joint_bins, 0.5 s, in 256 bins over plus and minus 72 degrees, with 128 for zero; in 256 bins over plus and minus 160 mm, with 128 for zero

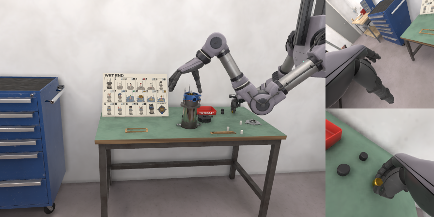R joints -5 42 51 7 -41 81, 284 -749 24, 0 0 -100, 17 -99 0, 18, tips 15 29 124, 22 62 126, 5 62 125, -12 41 57, -27 39 52. L joints 39 3 105 3 -107 1, 590 285 412, 0 0 -100, -100 0 0, 96, tips 15 12 123, 26 -105 124, 5 -106 125, -16 -106 122, -40 -102 103. Torso joints 518. Base. Camera 493 1326 653, 17 -94 -30, -98 -19 4

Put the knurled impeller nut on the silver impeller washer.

119 134 160 134 117 116 8 129 134 125 128 125 127 128 126 127 128 130 127 128 129 127 128 128 128 128 128 128 255 128 128 128 128 128 128 128 128 128 128 128 128 128 128 128 128 128 128 128
